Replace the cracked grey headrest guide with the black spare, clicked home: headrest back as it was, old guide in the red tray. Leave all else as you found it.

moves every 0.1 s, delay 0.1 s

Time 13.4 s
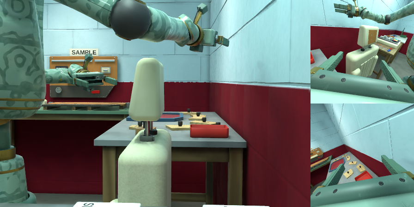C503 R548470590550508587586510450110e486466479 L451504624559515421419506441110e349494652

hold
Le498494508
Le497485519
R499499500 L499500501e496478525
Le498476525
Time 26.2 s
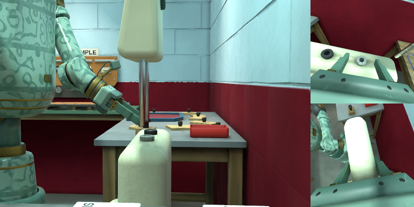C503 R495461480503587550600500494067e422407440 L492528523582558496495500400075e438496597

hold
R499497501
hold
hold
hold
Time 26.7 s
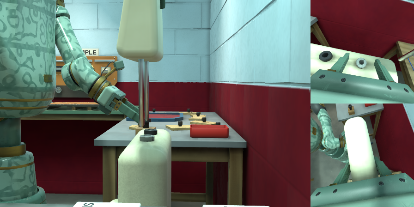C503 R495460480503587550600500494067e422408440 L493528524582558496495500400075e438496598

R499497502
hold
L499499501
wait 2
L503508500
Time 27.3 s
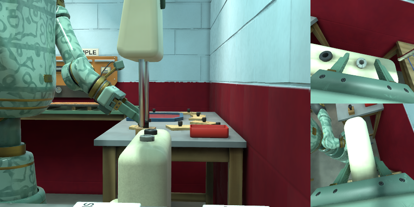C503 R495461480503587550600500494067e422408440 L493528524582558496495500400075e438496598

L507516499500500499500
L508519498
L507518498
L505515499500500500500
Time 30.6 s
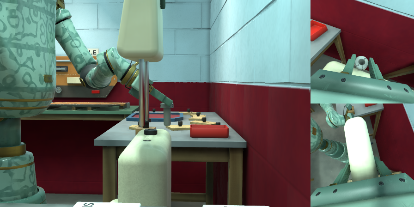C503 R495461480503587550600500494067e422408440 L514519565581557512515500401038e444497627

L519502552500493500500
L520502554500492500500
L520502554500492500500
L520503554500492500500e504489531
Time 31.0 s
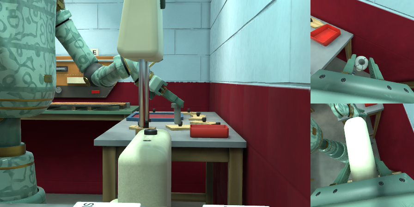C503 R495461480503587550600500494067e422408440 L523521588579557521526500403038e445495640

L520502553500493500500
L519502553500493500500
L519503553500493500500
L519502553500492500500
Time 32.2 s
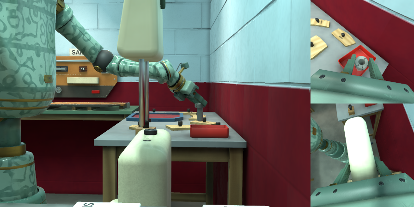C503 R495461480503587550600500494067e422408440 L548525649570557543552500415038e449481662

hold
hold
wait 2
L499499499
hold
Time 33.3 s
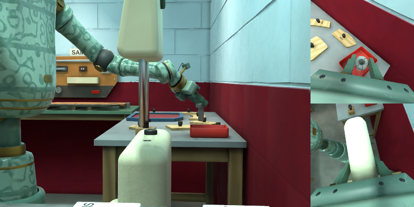C503 R495460480503587550600500494067e422408440 L550525651570557544553501415038e451480660

L519517512
L512520508
L504521503501500500500
L500520501
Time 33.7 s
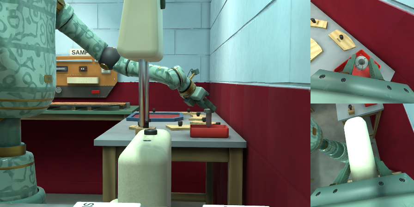C503 R495461480503587550600500494067e422408440 L557533654568558544553502415038e456480654

L500516500
L500510500
L499505501499500500537
L499502501
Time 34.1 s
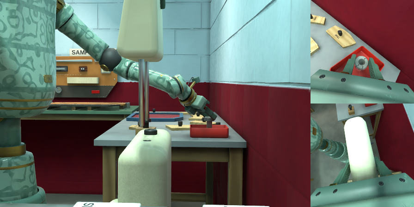C503 R495461480503587550600500494067e422408440 L558540654568558544553503415041e457481651

hold
hold
L499499500
hold
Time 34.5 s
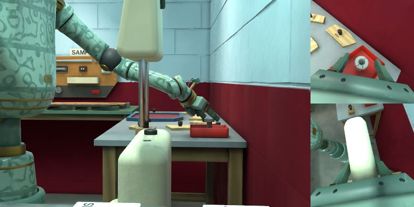C503 R495461480503587550600500494067e422408440 L558540654568558544553502415075e457481651

hold
hold
hold
hold
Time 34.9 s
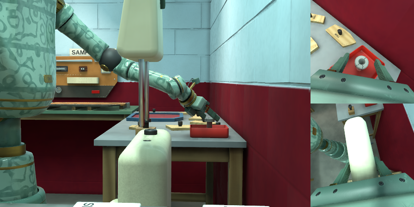C503 R495461480503587550600500494067e422408440 L558540654568558544553502415075e456481651

hold
hold
hold
hold
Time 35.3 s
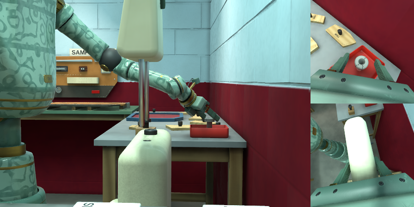C503 R495461480503587550600500494067e422408440 L557540654568558544553502415075e456481651

L492486496
L483474491500501500500
L469473489
L457480488500502500500
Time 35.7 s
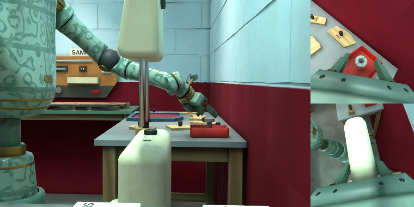C503 R495461480503587550600500494067e422408440 L553533652569558544552502415075e451482659

L448489487500503500500
L445497488500504499500
L444500489500504499500e467499526
L444501489499503500500
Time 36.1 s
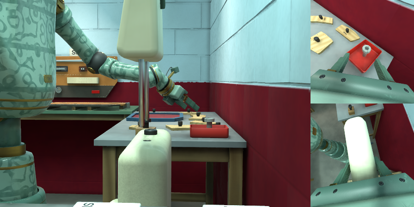C503 R495461480503587550600500494067e422408440 L531529647571558540548502412075e436483672

L443501489499503500500
L443501489500504499500
L443501489500504499500
L445501489500503500500
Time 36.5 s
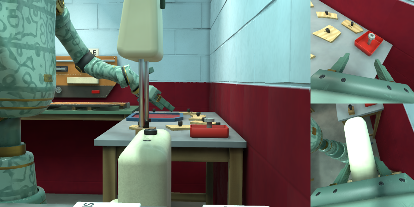C503 R495461480503587550600500494067e422408440 L507529642574557535543500410075e423481680

L454501491500503500500
L466500494
L481500496500501500500
L493500499
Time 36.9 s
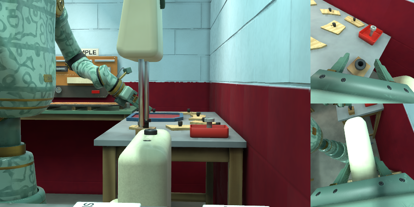C503 R495460480503587550600500494067e422408440 L490529639575557533540500408075e416480683

hold
hold
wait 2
L504507501
L509514502499500500500
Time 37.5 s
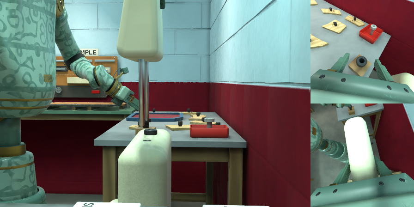C503 R495460480503587550600500494067e422408440 L490529639575557532539500408075e416481683

L510516503
L508514503
L505512502
L502509501
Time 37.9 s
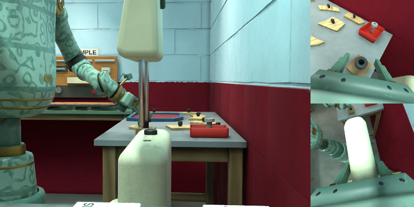C503 R495461480503587550600500494067e422408440 L494536640575557532539500408075e417482681

L501505501
hold
hold
L499499500500500500460
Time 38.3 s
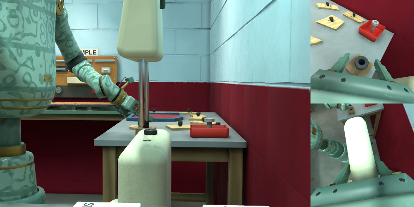C503 R495461480503587550600500494067e422408440 L494538640575558532539500408075e418483681

L499499500500500500460
L499499501500500500460
L499499501500500500490
L499500500500500499490
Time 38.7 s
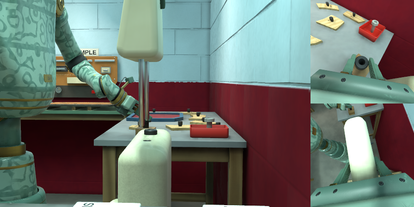C503 R495461480503587550600500494067e422408440 L494538640575558532539500408038e418483681

L499500500500500499490
L499500500500500500500
hold
hold
hold
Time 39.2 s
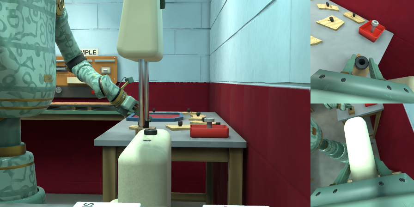C503 R495461480503587550600500494067e422408440 L494538640576557532539500408038e417483680

hold
L499485501
L499469499
L500459491500501500500
L501458480500502500500
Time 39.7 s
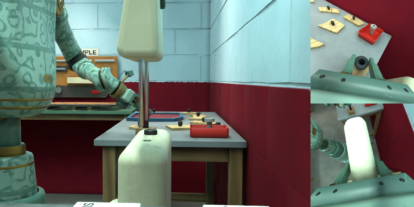C503 R495460480503587550600500494067e422408440 L494527638575558531539500408038e418480682

L502471463500504500500
L502487449500506499500e513529468
L502496443500507499500e514531461
L502498442500507500500e514528458
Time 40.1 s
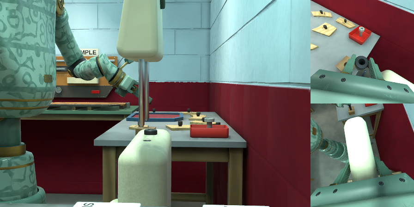C503 R495461480503587550600500494067e422408440 L495519619578557526532500405038e422491670

L501498442500507500500
L501497443500507499500
L501497443500507499500
L501498443499507500500
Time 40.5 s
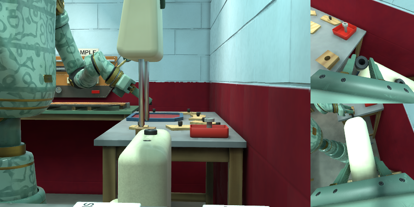C503 R495460480503587550600500494067e422408440 L495519595580557519523500403038e428500651

L501498443499507500500
L501498444500507499500
L501498443500507499500e515501458
L500498444499507500500e515498458
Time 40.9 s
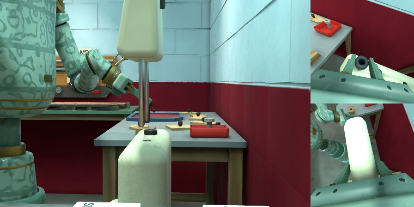C503 R495460480503587550600500494067e422408440 L496518570582557511513500401038e433503632

L501498444499506500500e514496458
L501498443500507500500
L501498444500507500500
L500498445499507500500
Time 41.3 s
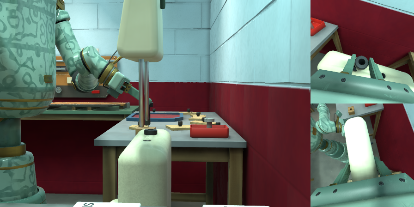C503 R495461480503587550600500494067e422408440 L497518545582557504504500400038e438500613

L500498445499507500500
L501500448500506500500
L501509465500504501500
L500516482499503501500
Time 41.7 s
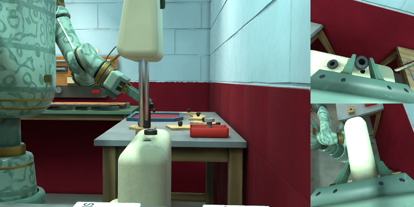C503 R495461480503587550600500494067e422408440 L497519524582557497496501400038e440494597

L500513495
hold
hold
hold
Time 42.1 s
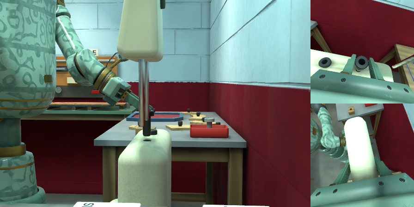C503 R495460480503587550600500494067e422408440 L497522522582557495495500400038e441494596

hold
hold
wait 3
L499505501
L500512501
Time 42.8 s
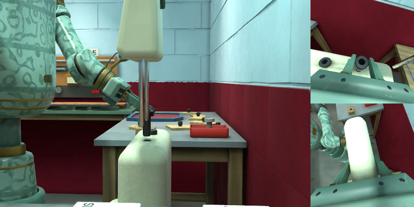C503 R495461480503587550600500494067e422408440 L497523522582557496495500400038e441494596

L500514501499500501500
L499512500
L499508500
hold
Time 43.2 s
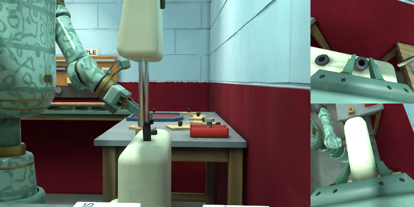C503 R495461480503587550600500494067e422408440 L497529522581558495495499400038e441494596

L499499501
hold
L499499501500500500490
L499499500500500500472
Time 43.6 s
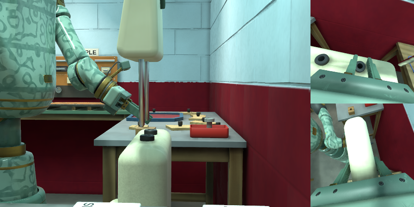C503 R495461480503587550600500494067e422408440 L497529523581558495495499400022e441494596

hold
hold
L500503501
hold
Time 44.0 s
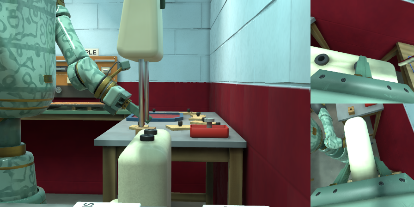C503 R495461480503587550600500494067e422408440 L497529522581558495495499400000e441494596

hold
L499500501
L499499501500500500540
L499499500500500500540
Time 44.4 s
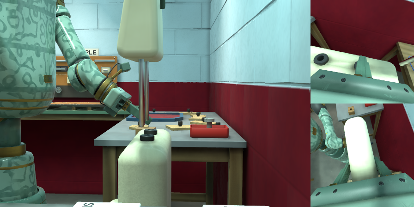C503 R495461480503587550600500494067e422408440 L497530522581558495495499400016e440494596

L500499500500500500540
L500499501500500500526
L499499501
hold
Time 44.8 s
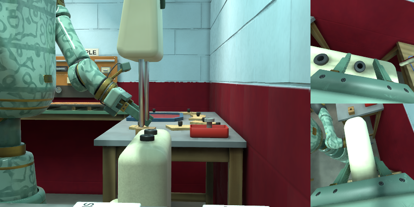C503 R495461480503587550600500494067e422408440 L497530522581559495495499400066e441494596

L499504500
L499511500500500499500
L500515501
L499516501501500499500
L499514501
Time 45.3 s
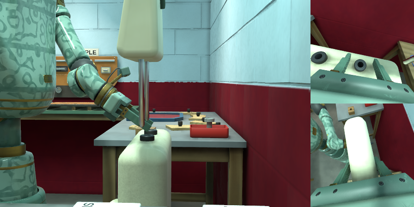C503 R495461480503587550600500494067e422408440 L497535522582558496495499400066e440494595

L499511500
L499507500
L500503501
hold
